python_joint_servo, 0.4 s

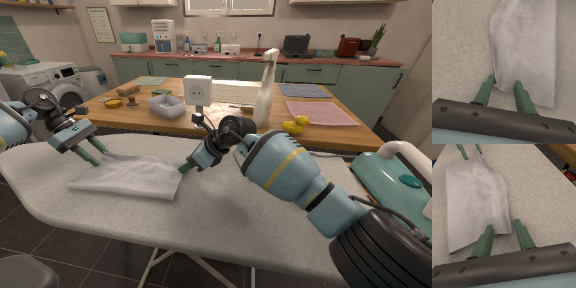R joints 103 -14 -66 52 -94 64 -34, 543 255 969, -2 71 -70, 100 2 -2, 40. L joints 99 79 -65 72 -60 93 -84, 476 528 968, 10 -56 -82, -98 -19 1, 40. Torso joints 400. Camera 199 31 1322, 77 29 -57, 35 -94 0
right.servo_j([1.796, -0.251, -1.146, 0.904, -1.639, 1.108, -0.593])
right.gripper.move(0.040)
left.servo_j([1.722, 1.376, -1.137, 1.255, -1.055, 1.622, -1.474])
left.gripper.move(0.040)
torso.move(0.400)

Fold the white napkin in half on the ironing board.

right.servo_j([1.854, -0.242, -1.172, 0.961, -1.715, 1.084, -0.359])
left.servo_j([1.781, 1.340, -1.104, 1.207, -1.087, 1.700, -1.443])
